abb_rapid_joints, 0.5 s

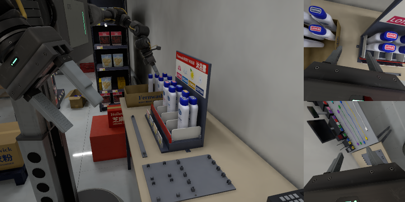R joints 94 117 -73 143 -72 -10 37, 311 -562 475, 63 -14 -77, -75 16 -64, 70. L joints 97 75 -121 121 -51 -30 -44, 456 466 284, 42 6 -91, 14 -99 0, 72. Torso joints 917. Base. Camera 430 -843 607, -1 93 -38, 100 0 -1
T_ROB_R: MoveAbsJ [93.9,117.0,-73.1,142.6,-72.3,-9.5,37.5], vmax, fine, tool0;
T_ROB_R: g_MoveTo 70.2;
T_ROB_L: MoveAbsJ [97.2,74.8,-121.1,121.3,-50.5,-29.6,-44.3], vmax, fine, tool0;
T_ROB_L: g_MoveTo 72.0;
Set_torso [917.2];
Set_base [0.0,0.0,0.0];

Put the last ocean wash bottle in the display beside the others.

T_ROB_R: MoveAbsJ [93.9,116.9,-73.1,142.6,-72.4,-9.6,37.5], vmax, fine, tool0;
T_ROB_L: MoveAbsJ [91.9,91.3,-120.1,109.2,-35.5,-18.3,-74.6], vmax, fine, tool0;
T_ROB_L: g_MoveTo 82.0;
